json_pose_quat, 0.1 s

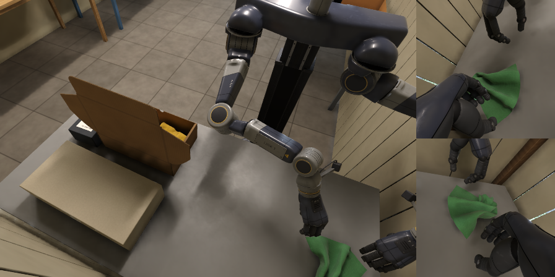R 507 210 880, -1 -1 -100, 73 68 -1, 32, tips 15 25 124, 21 71 125, 4 72 125, -13 72 122, -28 74 109. L 519 412 877, -1 0 -100, -69 73 1, 33, tips 15 -23 124, 21 -71 125, 4 -72 125, -12 -72 122, -28 -74 110. Base. Camera 858 -24 1642, -55 -21 -81, -40 92 4
{"right": {"position": [0.507, 0.210, 0.880], "rotation": [0.003, -0.398, -0.917, 0.004], "gripper": 0.032, "thumb": [0.015, 0.025, 0.124], "index": [0.021, 0.071, 0.125], "middle": [0.004, 0.072, 0.125], "ring": [-0.013, 0.072, 0.122], "little": [-0.028, 0.074, 0.109]}, "left": {"position": [0.519, 0.412, 0.877], "rotation": [0.002, 0.370, -0.929, -0.002], "gripper": 0.033, "thumb": [0.015, -0.023, 0.124], "index": [0.021, -0.071, 0.125], "middle": [0.004, -0.072, 0.125], "ring": [-0.012, -0.072, 0.122], "little": [-0.028, -0.074, 0.110]}, "base": [0.000, 0.000, 0.000]}

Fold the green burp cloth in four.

{"right": {"position": [0.519, 0.232, 0.866], "rotation": [0.000, -0.382, -0.924, 0.000], "gripper": 0.033, "thumb": [0.015, 0.023, 0.124], "middle": [0.004, 0.071, 0.125]}, "left": {"position": [0.532, 0.413, 0.864], "rotation": [0.002, 0.333, -0.943, -0.002], "gripper": 0.034, "index": [0.021, -0.071, 0.126]}}
